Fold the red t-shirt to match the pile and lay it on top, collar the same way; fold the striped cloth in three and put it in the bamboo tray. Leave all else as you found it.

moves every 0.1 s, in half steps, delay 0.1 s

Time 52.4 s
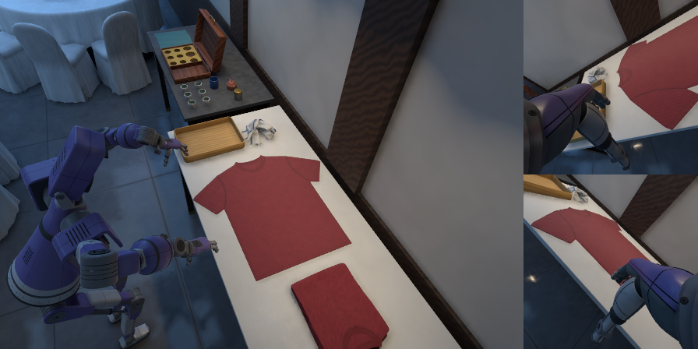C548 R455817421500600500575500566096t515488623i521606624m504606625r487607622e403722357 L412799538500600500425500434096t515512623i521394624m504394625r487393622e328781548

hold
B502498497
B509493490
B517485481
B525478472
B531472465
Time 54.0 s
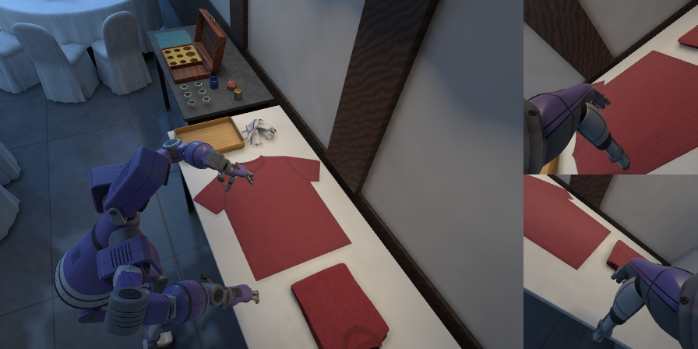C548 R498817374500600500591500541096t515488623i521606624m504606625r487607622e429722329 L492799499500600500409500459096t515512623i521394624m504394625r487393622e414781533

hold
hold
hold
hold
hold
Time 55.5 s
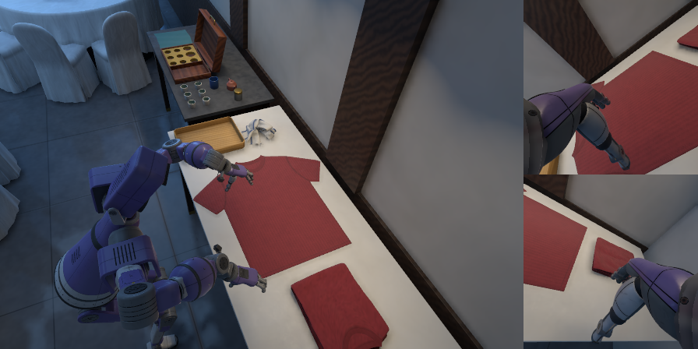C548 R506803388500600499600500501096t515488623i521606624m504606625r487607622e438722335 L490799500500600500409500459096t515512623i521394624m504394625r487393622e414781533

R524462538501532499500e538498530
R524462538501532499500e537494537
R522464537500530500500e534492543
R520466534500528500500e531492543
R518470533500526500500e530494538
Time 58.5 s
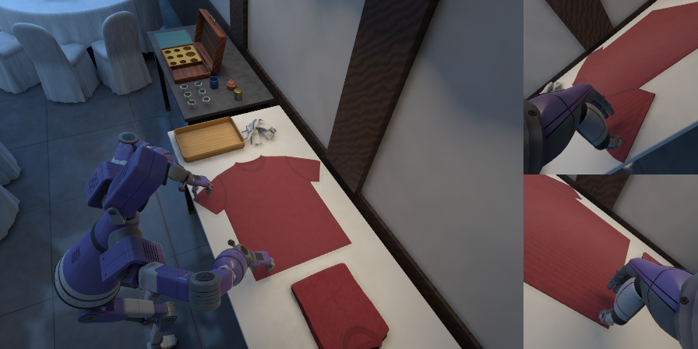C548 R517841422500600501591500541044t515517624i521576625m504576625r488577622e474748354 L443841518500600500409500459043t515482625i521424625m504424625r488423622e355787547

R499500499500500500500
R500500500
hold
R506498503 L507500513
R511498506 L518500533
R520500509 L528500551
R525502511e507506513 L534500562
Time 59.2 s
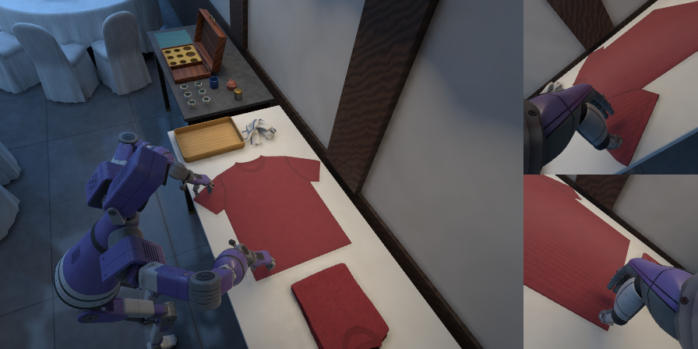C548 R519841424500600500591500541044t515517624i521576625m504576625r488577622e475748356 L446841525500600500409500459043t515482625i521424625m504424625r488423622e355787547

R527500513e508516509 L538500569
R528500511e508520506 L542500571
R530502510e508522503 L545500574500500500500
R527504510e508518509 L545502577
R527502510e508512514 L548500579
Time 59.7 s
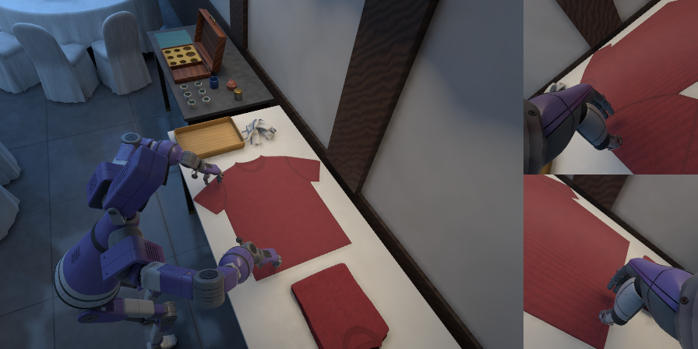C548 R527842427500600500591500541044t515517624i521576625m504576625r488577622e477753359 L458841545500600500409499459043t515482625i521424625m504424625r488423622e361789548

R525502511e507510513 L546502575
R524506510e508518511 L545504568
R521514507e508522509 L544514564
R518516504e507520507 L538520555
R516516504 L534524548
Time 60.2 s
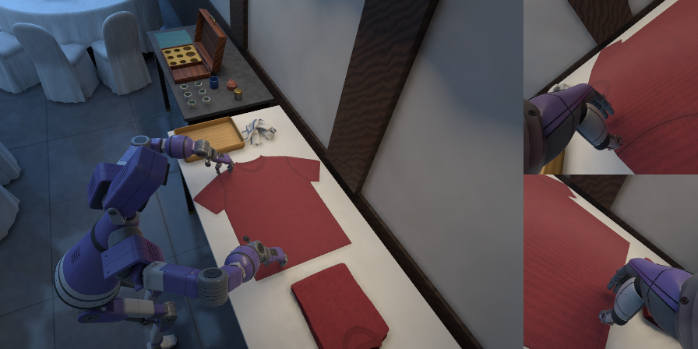C548 R533844429500600500591500541044t515517624i521576625m504576625r488577622e479757362 L470844563500600499409499460043t515482625i521424625m504424625r488423622e373793547

R510512504 L523518534
R506506503 L511508514
hold
hold
hold
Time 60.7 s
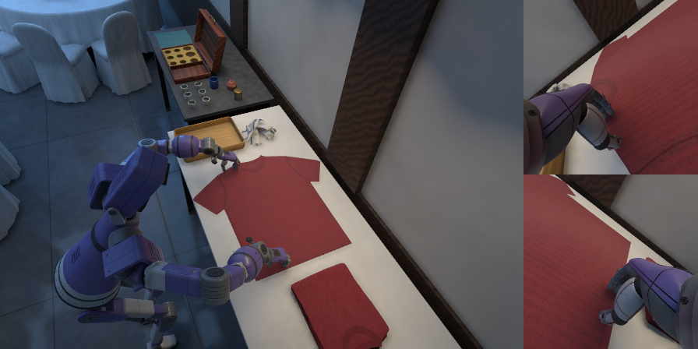C548 R534846430500600500591500541044t515517624i521576625m504576625r488577622e480758363 L473846567500600500409500459043t515482625i521424625m504424625r488423622e377795546

R500502500
R500504500 L500504500
R500506500 L500506500
R500506500 L500506500
R500506500 L500506500
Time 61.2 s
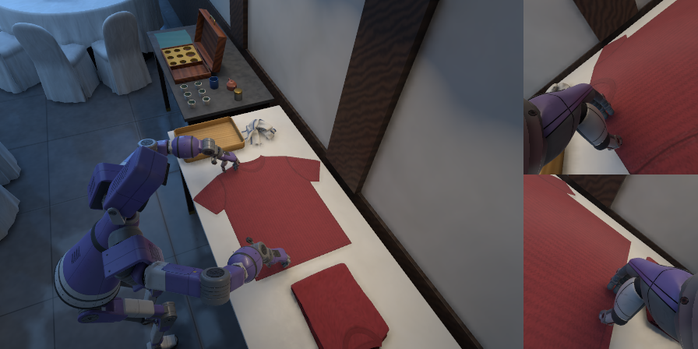C548 R534847430500600501591500541044t515517624i521576625m504576625r488577622e480759363 L473847568500600500409500459043t515482625i521424625m504424625r488423622e377795546

R500506500 L500508500
R500508500 L500508500
R500508500 L500506500
R500506500 L500506500
R500506500 L499506501
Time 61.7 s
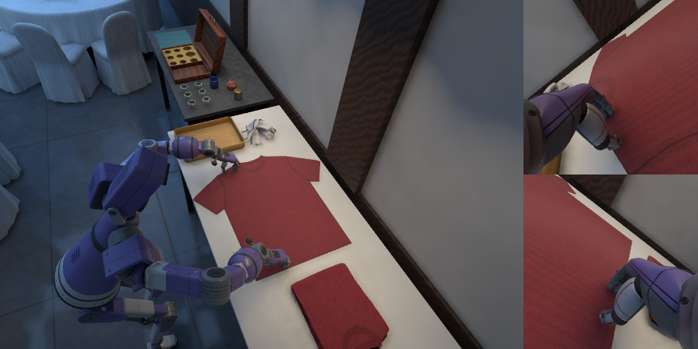C548 R534849430500600501591500541044t515517624i521576625m504576625r488577622e480760364 L473849567500600500409500459043t515482625i521424625m504424625r488423622e377796545

R500506500 L499506501
R500506500 L500506500
R500506500 L500508500
R499508499 L500508500
L500508500
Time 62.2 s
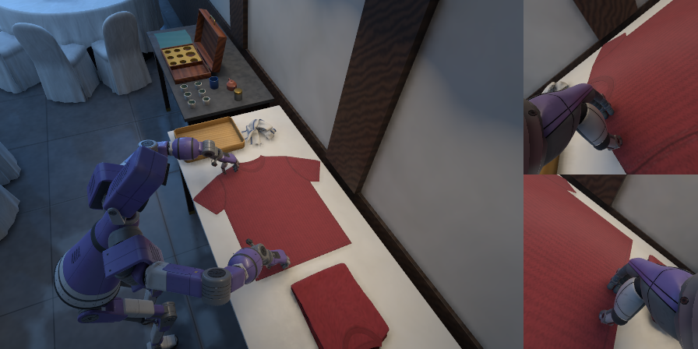C548 R534850430500600501591499541044t515518624i521576625m504576625r488577622e481761364 L473850568500600500409500459043t515482625i521424625m504424625r488423622e377796545

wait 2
R500506500
Lm500499501
R500508500499500501500 Lt501500500
L499510499m500498501
hold
L500508500
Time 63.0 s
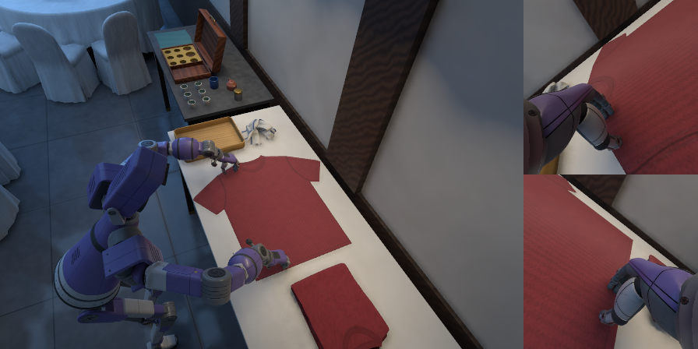C548 R534850430500600500591500541044t515517624i521576625m504576625r488577622e481761364 L473850568501600500409501459044t515482624i521424625m504424625r488423622e377796545

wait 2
Rt500505500i500495500m500495500r500495500 Lt500495500i500505500m500505500r500505500
hold
Ri500495500r500495500 Lt500495500m500505500r500505500
Rt500504500i500495500m500495500r500495500 L497510500t500495500i500505500m500505500r500505500
Rt500504500i500495500r500495500 Lt500495500m500505500r500505500
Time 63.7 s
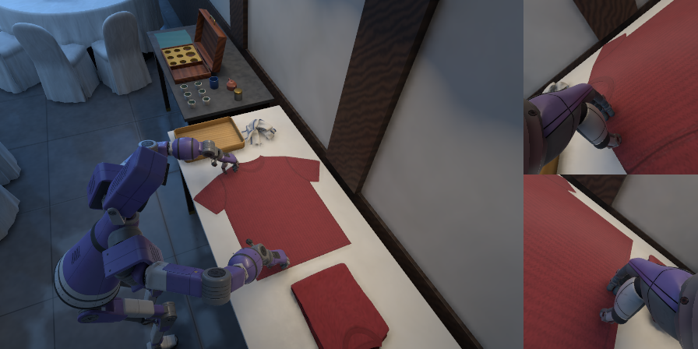C548 R534850430500600501591500541034t515521624i521570625m504570625r488570622e481761364 L473850568501600500409501459033t515478625i521429625m504430625r488430622e377796545

Rt500504500i500495500m500496500r500495500 Lt500495500i500505500m500505500r500505500
Rt500504500i500495500m500496500r500495500 L500508500t500495500i500505500m500505500r500505500
Rt500505500i500495500m500496500r500495500 Lt500494500i500505500m500505500r500505500
R499510499i500494500m500496500r500495500 Lt500494500i500505500m500505500r500505500
Rt500505500i500494500m500496500r500495500 L499510501t500494500i500505500m500505500r500505500
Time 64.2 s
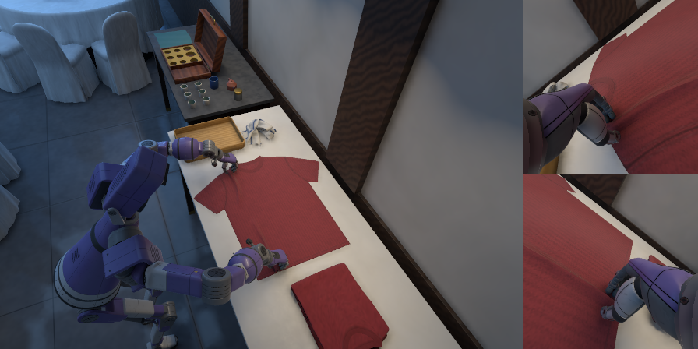C548 R534850430500600501591500541023t515526624i521563626m504564625r488562622e481761364 L474850567500600500409500459019t515471625i521436625m504437625r488438622e378796545

R500508497t500505500i500494500m500496500r500495500 Lt500494499i500505500m500505500r500505500
Rt500505500i500494500m500496501r500495500 Lt500494499i500505500m500505500r500505500
Rt500505500i500494500m500496501r500495500 Lt500494500i500505500m500505500r500505500
R499510499t500506500i500493500m500495500r500494500 L497508500i500505500m500505500r500505500
Rt500506500i500493500m500494500r500494500 Lt500496500i500505500m500505500r500505500
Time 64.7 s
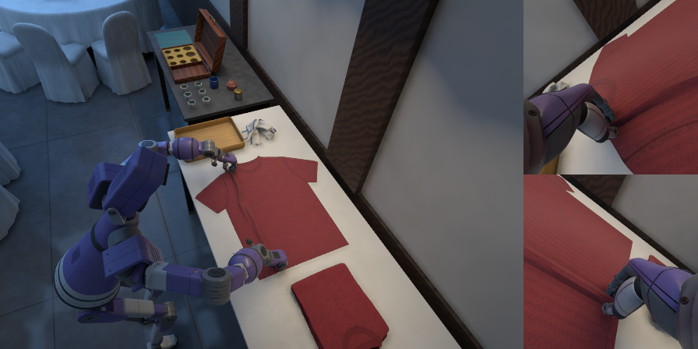C548 R534850430500600501591500541011t515531625i521556626m504558626r488555622e481761364 L474850568501600500409501459007t515465625i521443625m504444625r488444622e378796545

Rt500506500i500492499m500494500r500494500 Lt500494500i500505500m500505500r500506500
R499508499t500507500i500492498m500495500r500494500 L500510500t500493500i500506500m500505500r500506500
Rt500506499m500494499 Lt500493499i500506499m500506499r500506500
Rt500503499m500494500 Lt500497498i500507498m500506499
Ri500498500m500494500 L497510500t501486495i499508497m500504498
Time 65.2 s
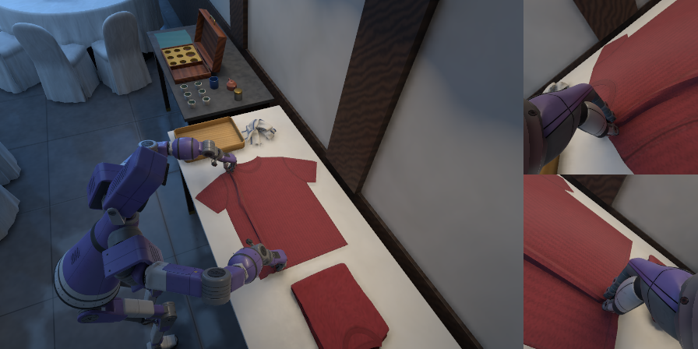C548 R534850430500600500591500541002t515534625i522550626m504551626r488547622e481761364 L474850568501600500409501459002t515465626i521447626m504448626r487452623e378796545

Rt501514496i499494497m500498498 L497510500t503470488i498516494m501508496
Rt503530489i498485494m500495496 Lt505456478i497523488m501511493r500501499
Rt505544478i497478488m501491493 Lt506453474i498526486m501513492
Rt506546475i498475487m501488493
hold
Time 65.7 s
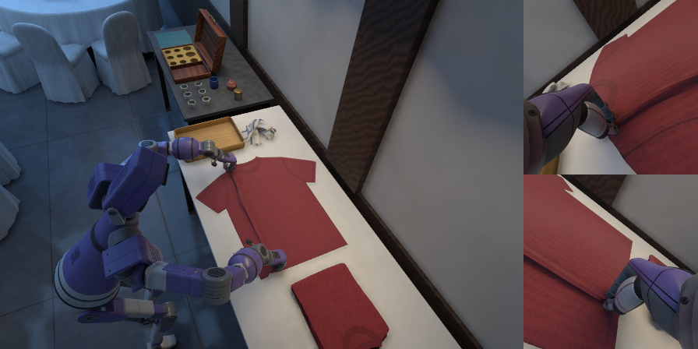C548 R534850430500600500591500541000t515537625i521550626m507552626r488547622e481761364 L473850568500600500409500459000t515463625i521448626m505448626r487452622e377796545

R501510499
Rm497487493 Li497526486
R499508499i497474486
L500510500
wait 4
R500510500
hold
R500508500 L500508500
hold
L500510500
hold
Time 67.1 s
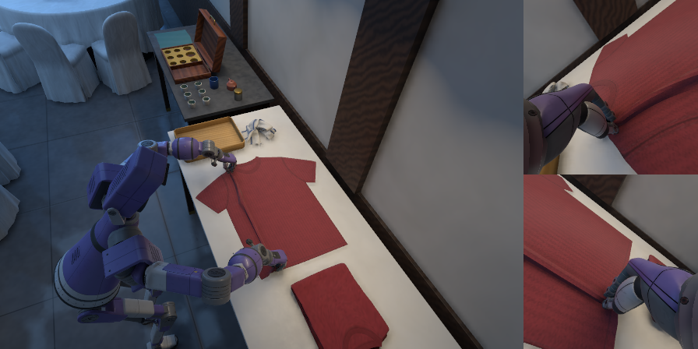C548 R534850430500600500591500541000t516537625i522551626m509552626r488547622e481761364 L473850567500600500409501459000t515462625i521447626m505447626r487452622e377796545

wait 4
R499492499 L500492500499502501500
R499474499 L497476500
R497458497499502499500 L496458501m500514492
R496450496 L494450500
R496444496501500496500 L493444499503500497500
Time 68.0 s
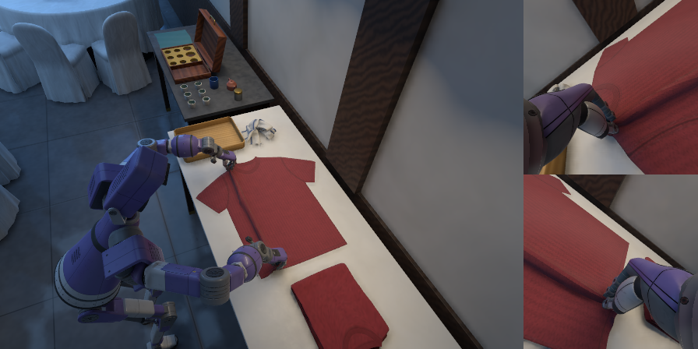C548 R534842429501600500592500540000t516537625i522551626m509552626r488547622e479756362 L473842567500600500408500460000t516462625i521447626m507447626r487452622e376793546

R493442496503500494500 L493444499503500494500
R492438494503500494500 L492438497501500493500
R490436493504500493500 L489436497503500492500
R489438494504500493500 L487438496504500493500
R489438494503500492500 L487436496504500493500
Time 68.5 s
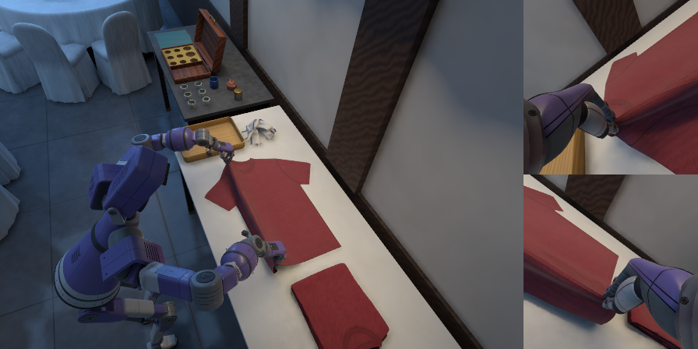C548 R531824428508600503591491540000t516537625i522551626m509552626r488547622e474749354 L470824567507600504409508460000t516462625i521447626m507447626r487452622e370788548

R487440493501500493500 L487440496501500493500
R486442491503500494500 L484442496501500493500
R486446491503500494500 L484446496503500494500
R486452494503500494500 L486452494503500494500
R489458494503500494500 L487458496503500494500e482482501
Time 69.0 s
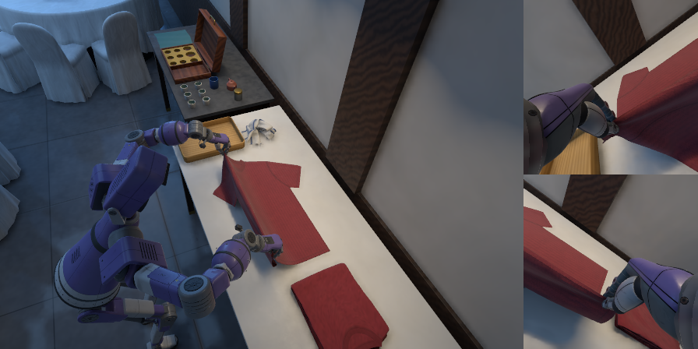C548 R528810426514599506591485539000t516537625i522551626m509552626r488547622e468743347 L466810565513599506409514460000t516462625i521447626m507447626r487452622e365784549

R489464494 L487464496501500496500e484482501
R493478496 L493478499
R497494500500500500500
R501500501
hold
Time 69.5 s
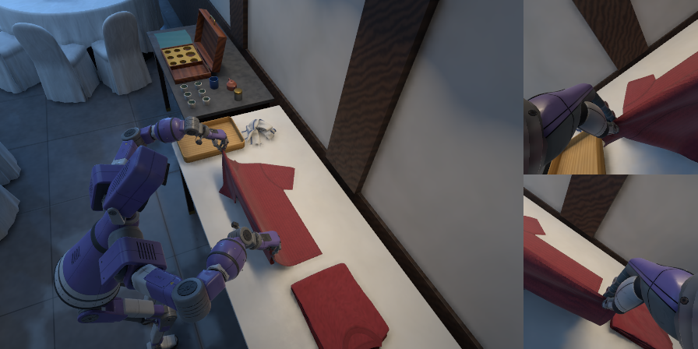C548 R527805425515599506590483539000t516537625i522551626m509552626r488547622e466742345 L465805565515599506410516460000t516462625i521447626m507447626r487452622e363781549

hold
hold
hold
hold
hold
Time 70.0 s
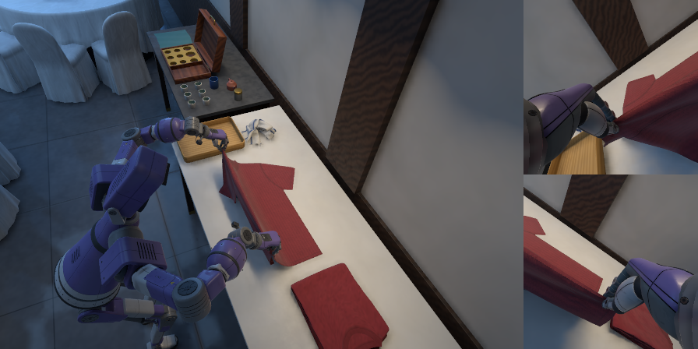C548 R527805425515599506590483539000t516537625i522551626m509552626r488547622e466742345 L465805565515599506410516460000t516462625i521447626m507447626r487452622e363781549

hold
hold
hold
hold
hold
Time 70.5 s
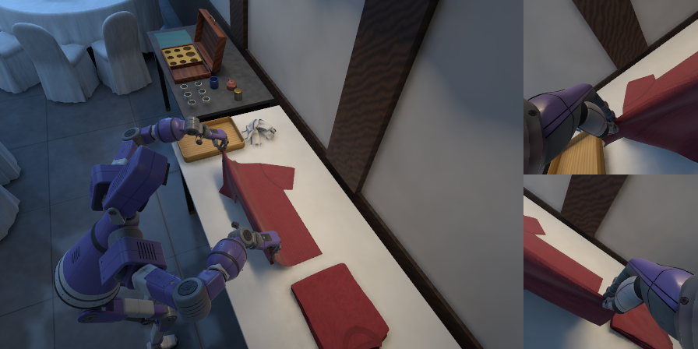C548 R527805425515599506590483539000t516537625i522551626m509552626r488547622e466742345 L465805565515599506410516460000t516462625i521447626m507447626r487452622e363781549

hold
hold
hold
hold
R494486497500500497500 L494486497501500499500
R489474494501500496500 L489472494503500497500
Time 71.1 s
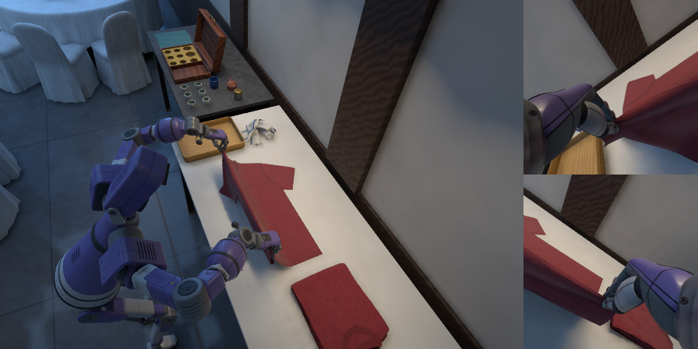C548 R526804425516599506590483539000t516537625i522551626m509552626r488547622e466742345 L465804565515599507410517461000t516462625i521447626m507447626r487452622e363781549

R484466493501500496500 L484464493501500496500
R483464491501500496500 L483464494501500496500
R486462491503500497500 L483464494501500496500
R483460491503498497500 L483460491501500496500
R482458490501500496500e485502479 L480456491503500494500
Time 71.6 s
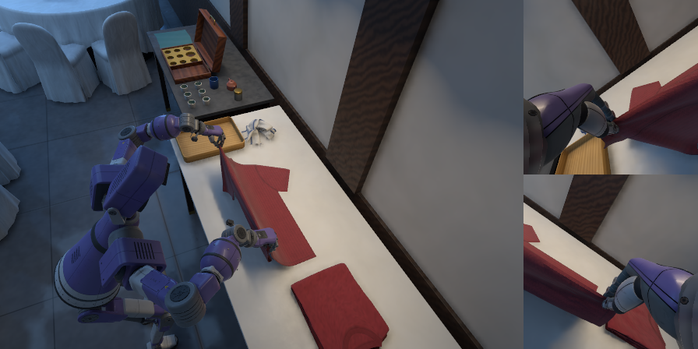C548 R522793423520598509589478539000t516537625i522551626m509552626r488547622e461740340 L460794563519598508411521461000t516462625i521447626m507447626r487452622e359778549

R480454491501500496500 L480454491503500494500
R480452491503500494500 L479454493501500496500
R479450490503500494500 L479450490501500496500
R477450489503500494500 L479448490503500494500
R477448489503500494500 L477446491503500494500
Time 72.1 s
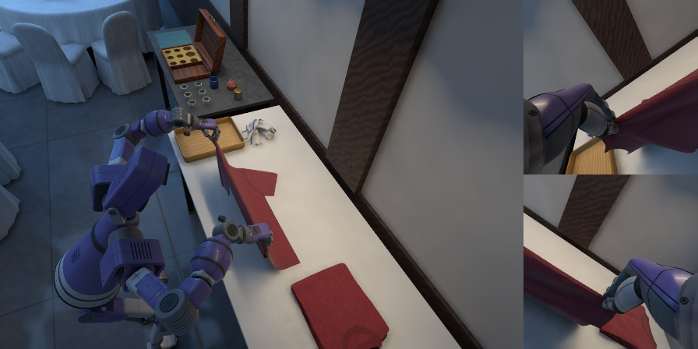C548 R517782421524596511588473539000t516537625i522551626m509552626r488547622e456739334 L455782561524597510412526461000t516462625i521447626m507447626r487452622e355775548

R477446489503500494500 L475446491503500494500
R477444489501500493500 L475446489503500494500
R476444487 L475446489503500494500
R475444489501500496500 L476444490503500494500
R475444489503500494500 L476442490503500494500
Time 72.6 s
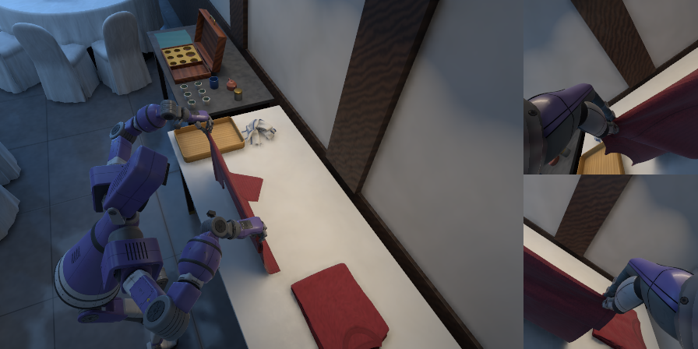C548 R511766417529595513587468538000t516537625i522551626m509553626r488547622e450738330 L449767558530595513413532462000t516462625i521447626m507447626r487452622e352772548

R476444487503498494500 L475444489503500494500
R477444489503500494500 L475444489503500494500
R475444489503500494500 L473444490503500494500
R475444489503500494500 L475444491503500494500e503486497
R476446487503500494500 L476446490503500494500
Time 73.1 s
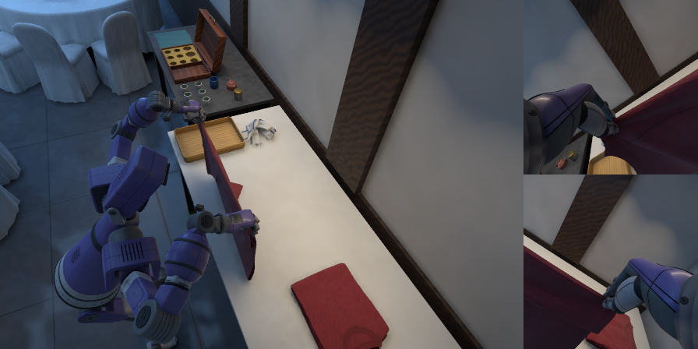C548 R504751415535593515585462538000t516537625i522551626m509553626r488547622e445736327 L442751555535592516415538463000t516462625i521447626m507447626r487452622e353769548

R477446489501500493500e487496496 L475446489503500494500
R477448489503500494500 L476448490503500494500
R476448490503500494500 L477448491503500494500
R477450489503500494500 L477452491501500496500e513478499
R479452490501500496500 L479454490501500496500
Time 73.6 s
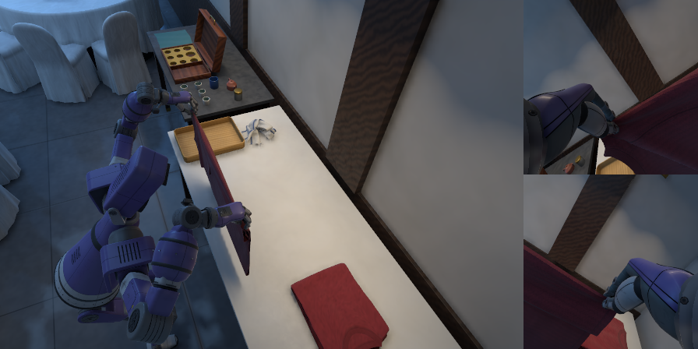C548 R498736412540590518582456537000t516537625i522551626m509553626r488547622e441734326 L436736552540590518418544464000t516462625i521447626m507447626r487452622e358765548

R479456490501500496500 L479454490503500494500
R480458491501500496500 L480458491503500494500
R482458490501500496500 L480460491501500496500
R483462491501500496500 L482462493501500496500
R483464491501500496500 L483464494
